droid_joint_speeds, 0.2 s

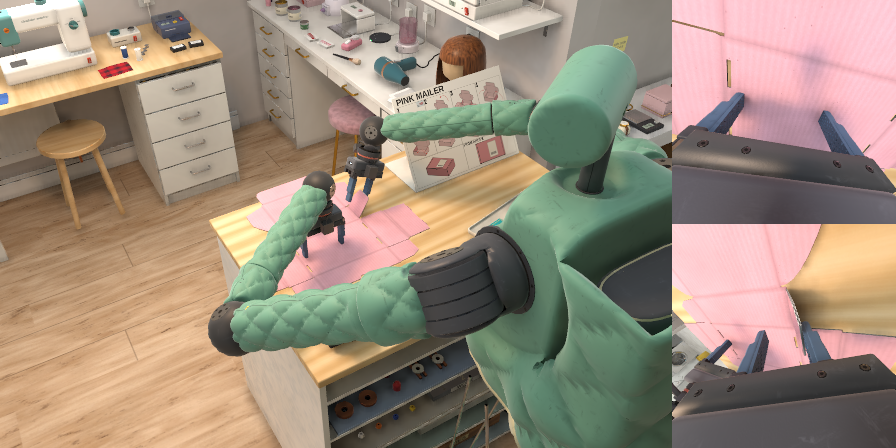R joints 77 26 -93 74 105 -68 39, 879 -19 59, -16 40 -90, 1 -91 -41, 46. L joints 51 35 -62 96 59 -95 52, 781 150 15, 0 0 -100, 1 -100 0, 105. Torso joints 749. Base. Camera -520 751 1251, 70 -35 -63, -48 -88 -4

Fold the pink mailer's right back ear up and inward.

[0.04, -0.29, -0.05, -0.49, 0.25, -0.68, -0.15, 0.86, 0.00, 0.00, 0.00, 0.00, 0.00, 0.00, 0.00, 0.05, 0.000, 0.000, 0.000, 0.00]
